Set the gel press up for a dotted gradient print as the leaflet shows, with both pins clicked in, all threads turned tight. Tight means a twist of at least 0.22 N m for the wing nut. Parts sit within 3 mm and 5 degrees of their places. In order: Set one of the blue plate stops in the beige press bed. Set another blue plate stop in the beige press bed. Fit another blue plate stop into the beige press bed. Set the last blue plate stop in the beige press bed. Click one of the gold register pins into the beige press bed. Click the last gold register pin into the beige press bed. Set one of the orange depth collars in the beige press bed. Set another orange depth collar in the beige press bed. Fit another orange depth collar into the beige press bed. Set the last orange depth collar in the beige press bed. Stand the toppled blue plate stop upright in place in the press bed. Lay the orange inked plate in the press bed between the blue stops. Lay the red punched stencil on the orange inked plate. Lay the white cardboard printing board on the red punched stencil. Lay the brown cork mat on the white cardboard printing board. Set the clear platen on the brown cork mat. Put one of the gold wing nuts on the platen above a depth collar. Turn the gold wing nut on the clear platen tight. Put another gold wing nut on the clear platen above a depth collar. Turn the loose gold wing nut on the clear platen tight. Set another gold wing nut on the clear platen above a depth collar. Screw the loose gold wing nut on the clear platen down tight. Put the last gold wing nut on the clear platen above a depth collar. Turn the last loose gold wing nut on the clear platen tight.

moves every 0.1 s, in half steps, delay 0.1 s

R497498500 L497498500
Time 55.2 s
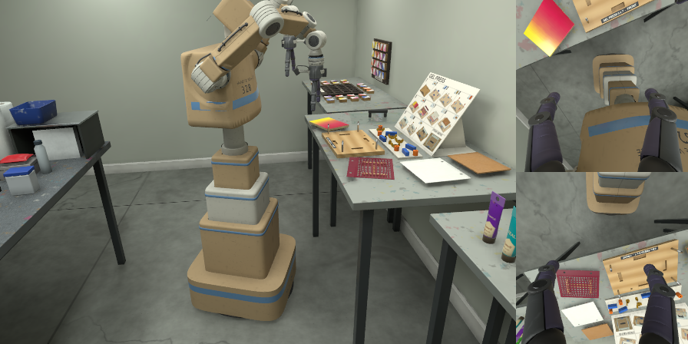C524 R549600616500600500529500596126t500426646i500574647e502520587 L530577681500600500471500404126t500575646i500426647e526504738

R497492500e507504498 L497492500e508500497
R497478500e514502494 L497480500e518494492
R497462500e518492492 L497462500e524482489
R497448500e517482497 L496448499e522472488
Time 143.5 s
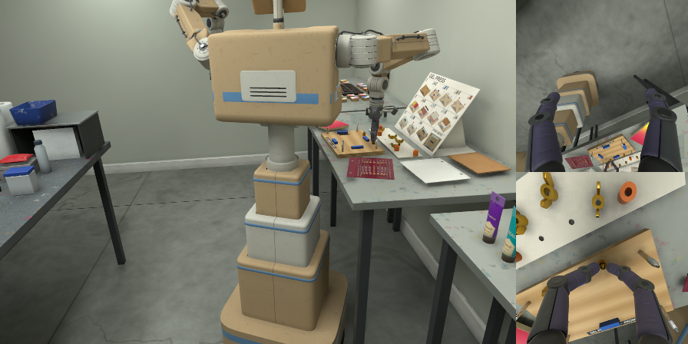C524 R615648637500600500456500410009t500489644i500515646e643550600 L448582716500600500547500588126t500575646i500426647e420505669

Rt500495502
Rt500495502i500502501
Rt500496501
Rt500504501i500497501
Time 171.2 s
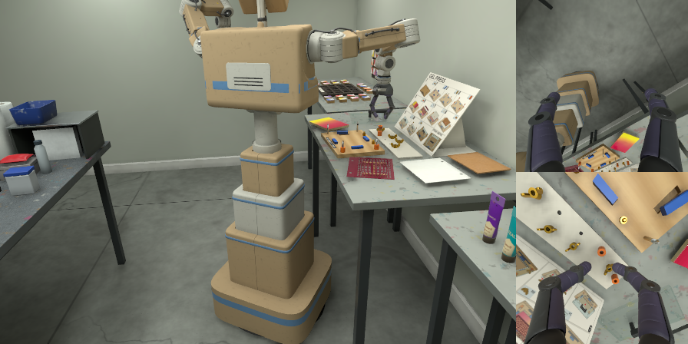C524 R632632671500600501430499571032t500476646i500524647e633541621 L452582772500600500558500581126t500575646i500426647e418505729

hold
hold
R500522503500502500500
R502546504500504500500
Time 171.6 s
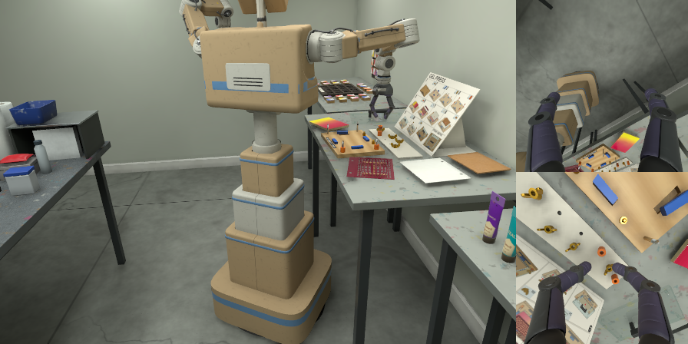C524 R632633671500600501430499572032t500476646i500524647e633541622 L452582772500600500558500581126t500575646i500426647e418505730

R501556501
R500548500
R499528499
hold
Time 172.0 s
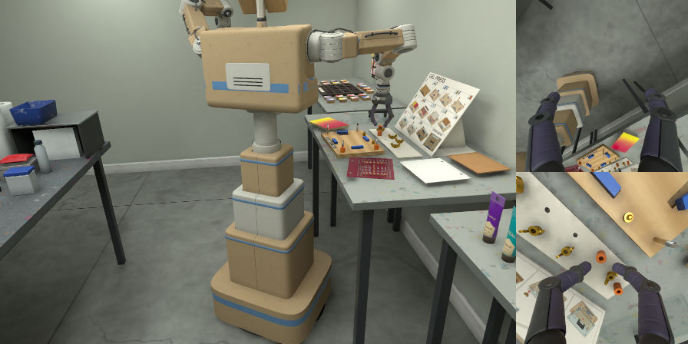C524 R633644672499600500431499573032t500476646i500524647e632546625 L452582772500600500558500581126t500575646i500426647e418505730

hold
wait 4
R500496500
hold
hold
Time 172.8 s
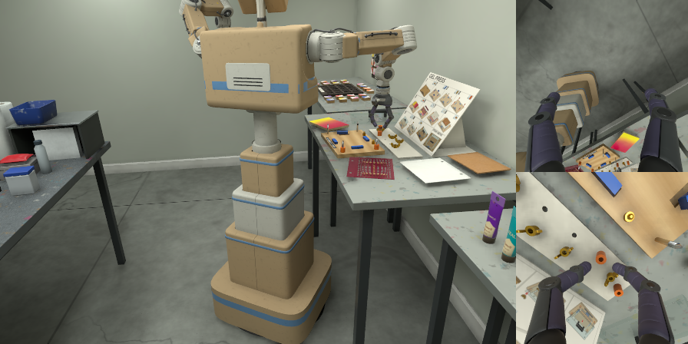C524 R633644672500600501431499573032t500476646i500524647e632547625 L452582772500600500558500581126t500575646i500426647e418505730

hold
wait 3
R498516493
R497534492
R498538493499502499500
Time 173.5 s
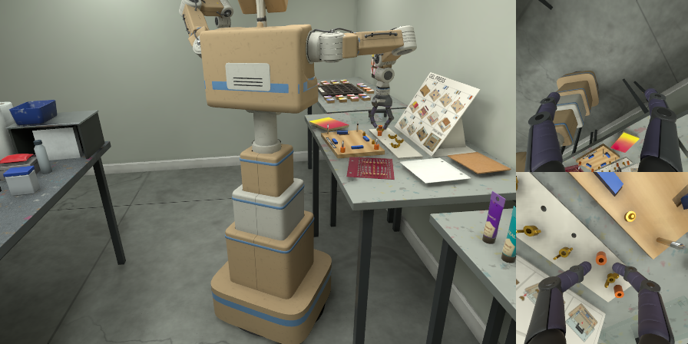C524 R633646672500600501431499573032t500476646i500524647e632548625 L452582772500600500558500581126t500575646i500426647e418505730

R498530496
R499516499500500500500
hold
hold
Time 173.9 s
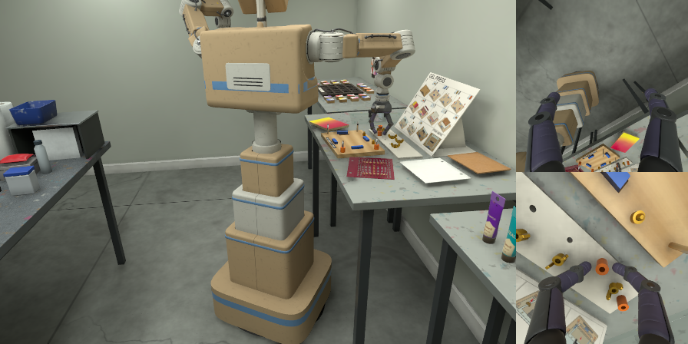C524 R633652672500600500432500573032t500476646i500524647e632551627 L452582772500600500558500581126t500575646i500426647e418505730

hold
Rt500505500i500494500
hold
Rt500505500i500494500
Rt500505500i500494500
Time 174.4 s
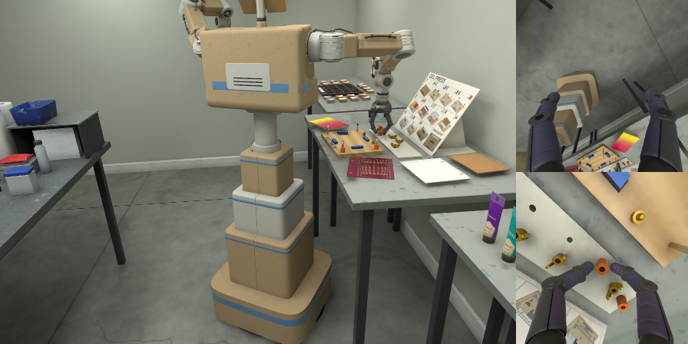C524 R633652672500600500432500573023t500480646i500519647e632551627 L452582772500600500558500581126t500575646i500426647e418505730

Rt500505500i500494500
Rt500505500i500494500
Rt500502499i500496498
Rt500505498i500490496
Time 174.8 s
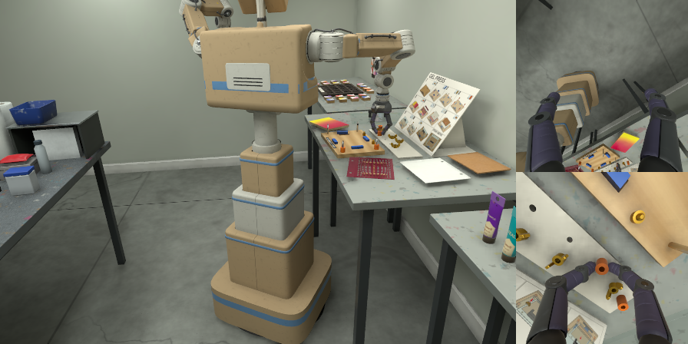C524 R633652672500600500432500573016t500483647i500516648e632551626 L452582772500600500558500581126t500575646i500426647e418505730

Rt500509496i500485493
Rt500510496
R499482499t500511496i500485494
R499454499
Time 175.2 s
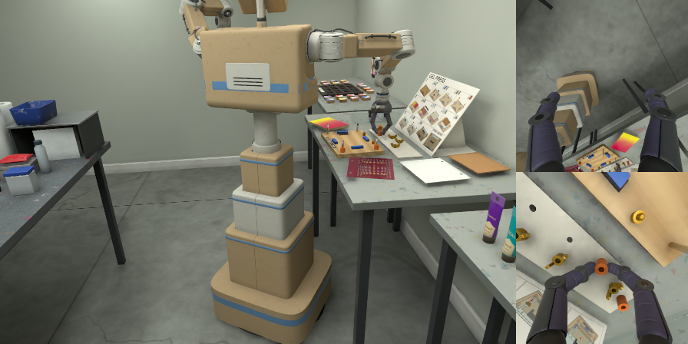C524 R633652672500600500432500573014t500484646i500514646e632551626 L452582772500600500558500581126t500575646i500426647e418505730

R493426499500498500500
R483406503501494501500e501450490
R465416514501484501500e495450509
R439446528500472500500e489468533
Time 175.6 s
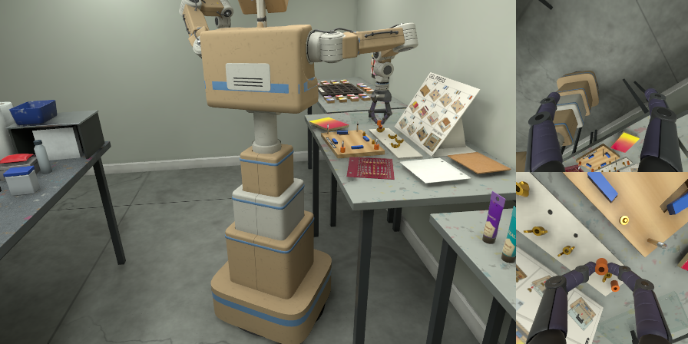C524 R631637672500600501430499571014t500484646i500514646e633545624 L452582772500600500558500581126t500575646i500426647e418505729

R419478537499466499500
R412492542500462500500
R425502534500468500500
R446512523500476500500
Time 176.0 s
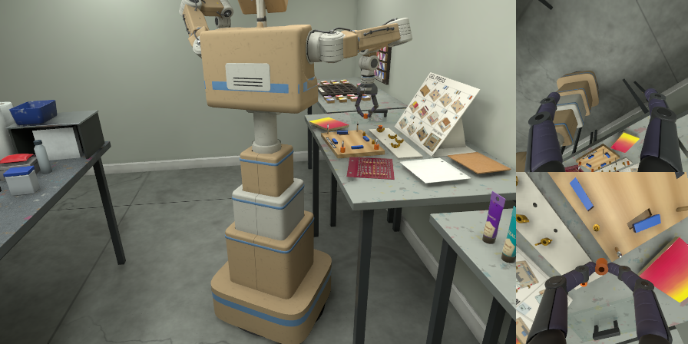C524 R615632680500600501415500552014t500484646i500514646e630540632 L452582773500600500558500581126t500575646i500426647e418505730

R469514513500486500500
R489506503
R497500497500498503500
R500498497
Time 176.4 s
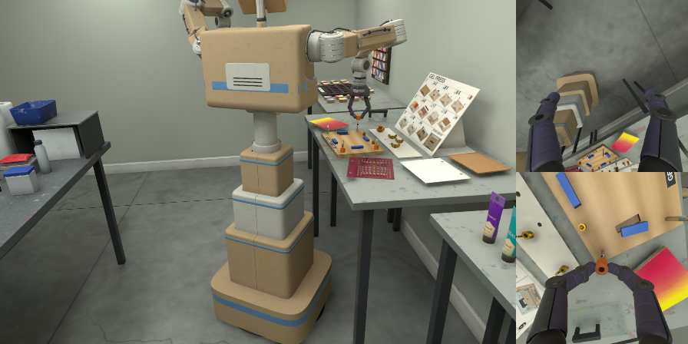C524 R609635683500600501410500544014t500484646i500514646e627542638 L452582772500600500558500581126t500575646i500426647e418505729

hold
hold
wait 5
R497504494500500497500
R495510493
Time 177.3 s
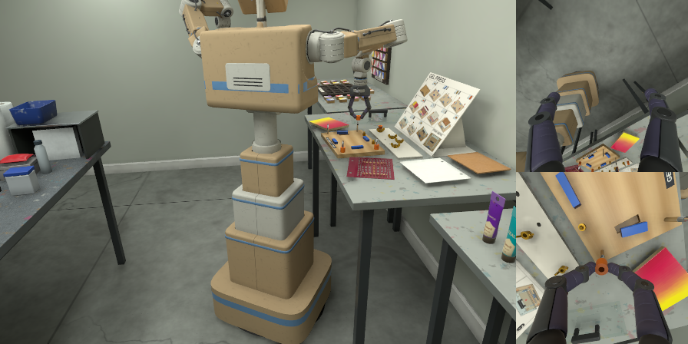C524 R610635683499600501410499544014t500484646i500514646e627542637 L452582772500600500558500581126t500575646i500426647e418505729

R494514495499500499500
R497514497
R500520497
R500526497
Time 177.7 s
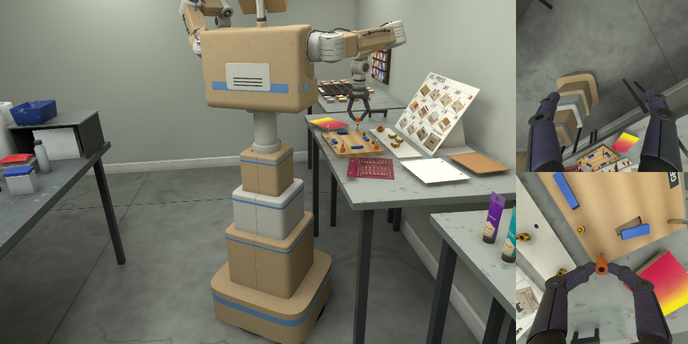C524 R609638682500600500410501544014t500484646i500514646e627543639 L452582772500600500558500581126t500575646i500426647e418505729

R500534497
R500536497
R500536497
R498530496
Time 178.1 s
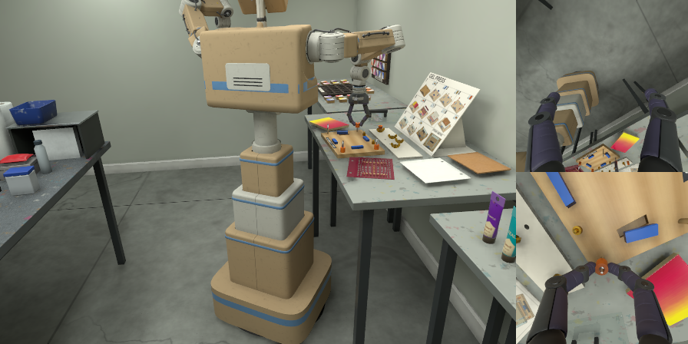C524 R609645683500600500410501544014t500484646i500514646e626548640 L452582772500600500558500581126t500575646i500426647e418505729

R500518497
hold
hold
hold
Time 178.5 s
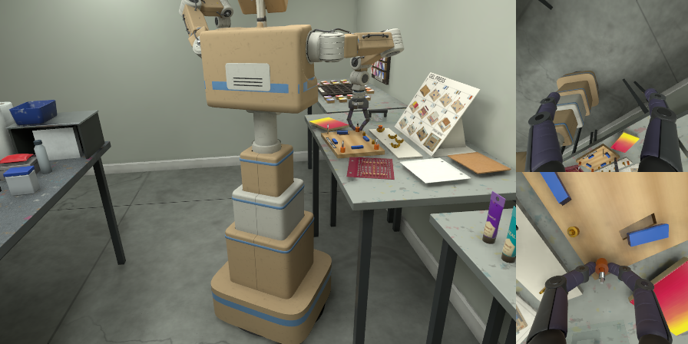C524 R609649683500600500410501544014t500484646i500514647e626551640 L452582772500600500558500581126t500575646i500426647e418505729

Rt500505498i500493497
Rt500500499i500499500
Rt500498500i500502500
Rt500496500i500504500
Rt500492500i500508499
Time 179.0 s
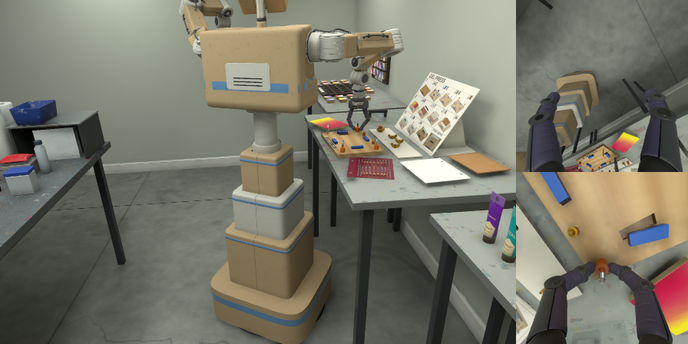C524 R609649683500600500410501544017t500483646i500516647e626551640 L452582772500600500558500581126t500575646i500426647e418505729

Ri500508499
Rt500496500i500505500
hold
R500484497e499488504
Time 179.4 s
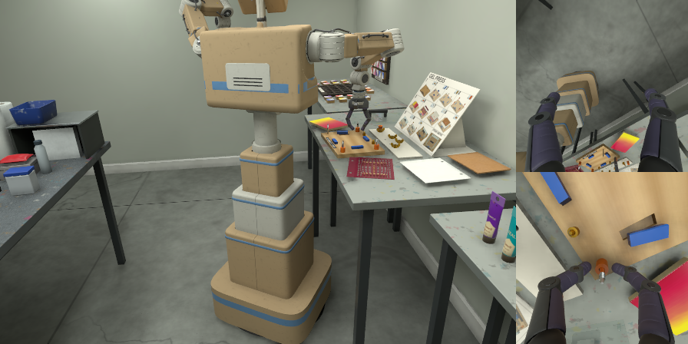C524 R609649682500600500410501544031t500475646i500523646e626551640 L452582772500600500558500581126t500575646i500426647e418505729

R500458497e501470501
R500434497
R504418498501502501500
R529428507501510501500
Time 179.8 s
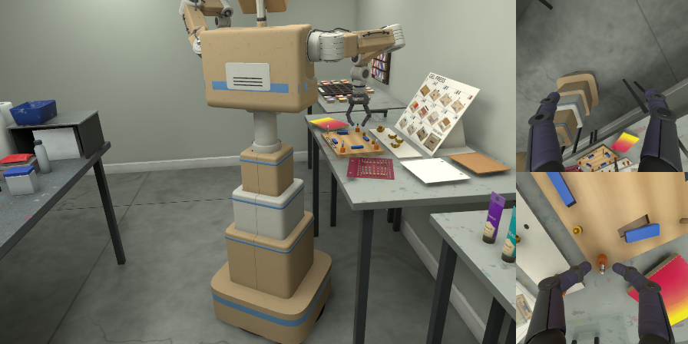C524 R609642682501600500410500544032t500476646i500524647e627545639 L452582772500600500558500581126t500575646i500426647e418505730

R567458521501522501500
R598482533499532501500
R606496535500536500500
R602510534500534500500
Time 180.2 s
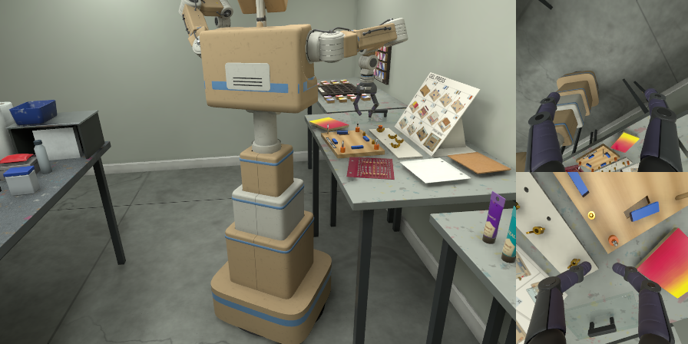C524 R621632686499600501417499555032t500476646i500524647e627541637 L452582772500600500558500581126t500575646i500426647e418505730

R587532529501530499500
R562548519500520497500
R530552509500510497500
R509542502
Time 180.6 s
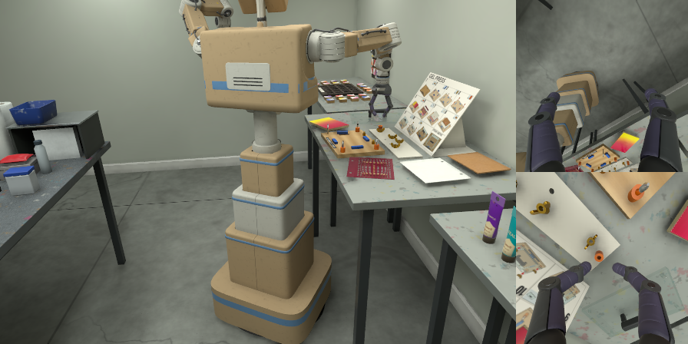C524 R639638693499600500430499572032t500476646i500524647e623546645 L452582772500600500558500581126t500575646i500426647e418505729

hold
R497504497
hold
R498498496
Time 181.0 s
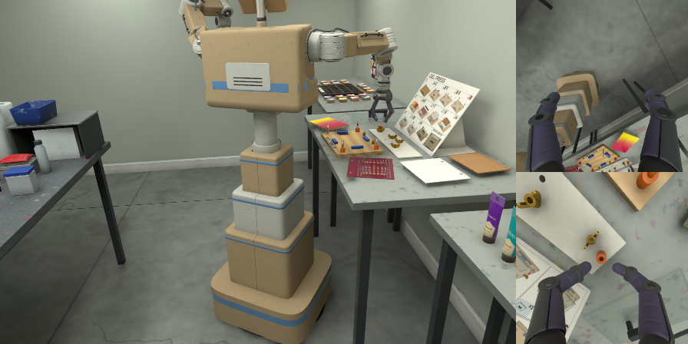C524 R640644694499600500431499573032t500476646i500524647e622550647 L452582772500600500558500581126t500575646i500426647e418505729

hold
hold
R498498496
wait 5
R497514494
R495532493500502500500
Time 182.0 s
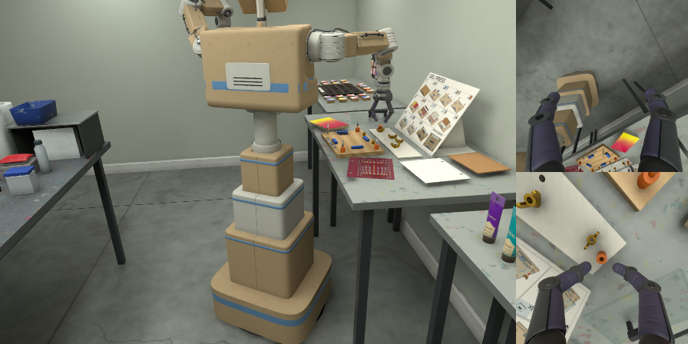C524 R640644693500600500431499573032t500476646i500524647e622550647 L452582772500600500558500581126t500575646i500426647e418505729

R495538493
R497530497
R497516497
hold
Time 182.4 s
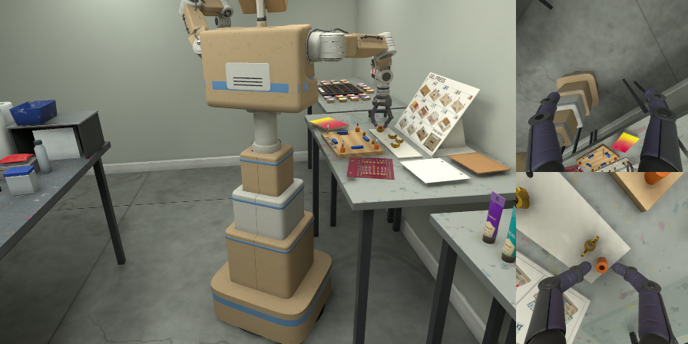C524 R640651693499600500432500573032t500476646i500524647e621555648 L452582772500600500558500581126t500575646i500426647e418505730

R498498496
hold
Rt500504500i500495500
hold
Rt500504500i500495500
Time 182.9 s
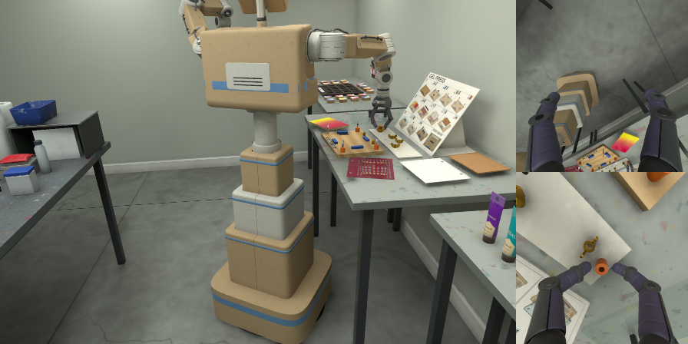C524 R640652693500600500432500573030t500476646i500523647e621555648 L452582772500600500558500581126t500575646i500426647e418505729

Rt500504500i500495500
Rt500504500i500495500
Rt500504500i500495500
Rt500504500i500495500
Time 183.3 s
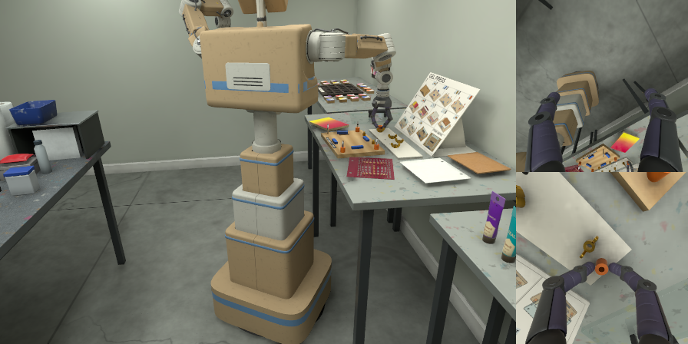C524 R640652693500600500432500573019t500482646i500517647e621555648 L452582772500600500558500581126t500575646i500426647e418505729

Rt500501500i500498499
Rt500504498i500492497
Rt500508496i500487494
R498492496t500510496i500486494
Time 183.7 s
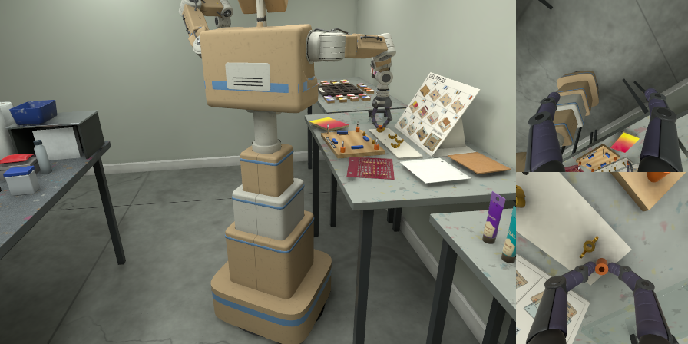C524 R640652693500600500432500573016t500483646i500515647e621555648 L452582772500600500558500581126t500575646i500426647e418505730

R498468496
R497436497
R486410495500498500500e512440484
R467404489500496500500e515434475 Le507502504
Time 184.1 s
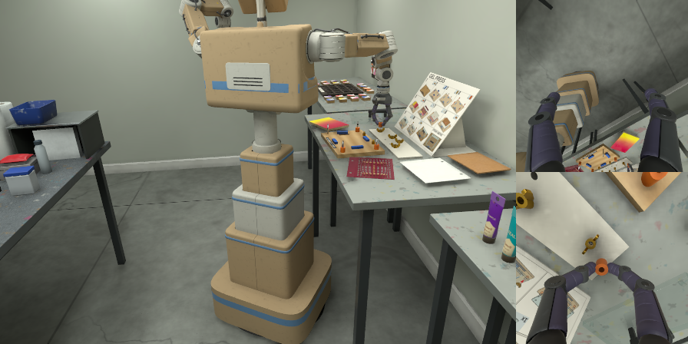C524 R640646693500600501432500573014t500484645i500514646e622551647 L452582772500600500558500581126t500575646i500426647e418505729

R433434481500490500500e514452473
R402466480501484501500
R384494475499482501500
R383496476499482501500
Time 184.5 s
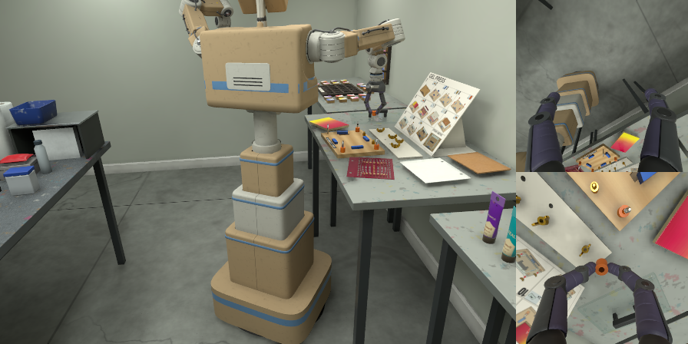C524 R627632690500600501427499568014t500484645i500514646e626541640 L452582772500600500558500581126t500575646i500426647e418505730

R380498476499482501500e488486519
R382498475499482501500e481486529
R382498475499482501500e475492539
R383498476500482503500
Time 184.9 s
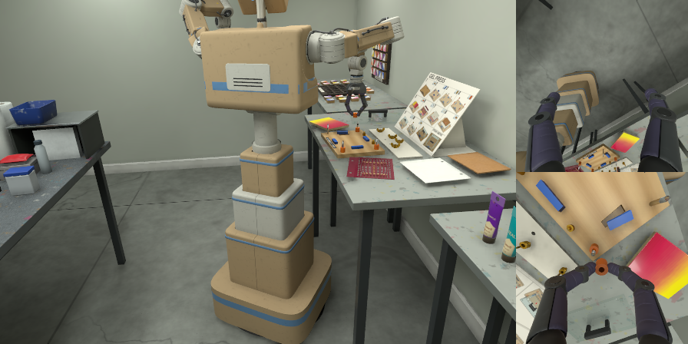C524 R603632686501600501419500558014t500484645i500514646e625539642 L452582772500600500558500581126t500575646i500426647e418506729

R383498476500482503500
R393500477499484501500
R417508481499488501500
R446514488499492501500
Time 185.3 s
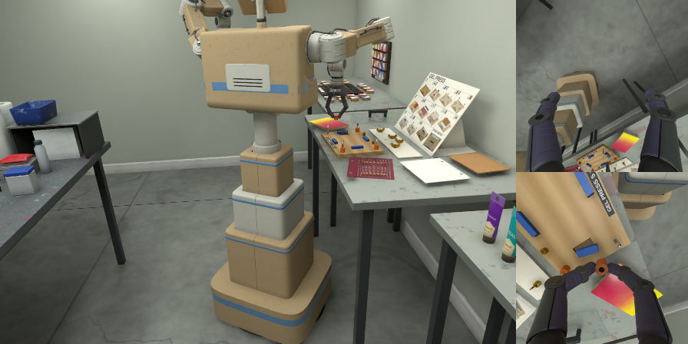C524 R580632682500600501412500548014t500484645i500514646e618539652 L452582772500600500558500581126t500575646i500426647e419505729

R474510493
R493502496501498501500
hold
hold
